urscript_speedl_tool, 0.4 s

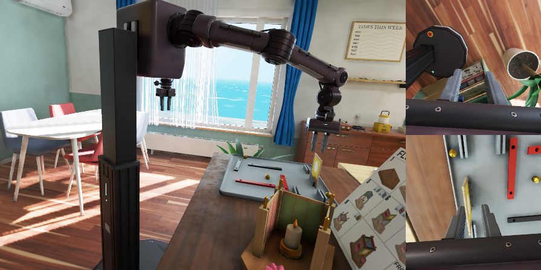R 484 253 888, -1 100 0, -97 -1 23, 24. L -211 204 1377, 0 100 0, 70 0 71, 36. Base. Camera 422, 2 25 97, 100 -7 0

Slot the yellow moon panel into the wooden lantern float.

speedl(in_tool([-0.052, -0.024, 0.025, 0.00, 0.01, -0.01]), a=5) # right
rq_move(198) # right
speedl(in_tool([0.001, 0.000, 0.000, 0.00, 0.00, 0.00]), a=5) # left
rq_move(171) # left
set_base([0.000, 0.000, 0.000])
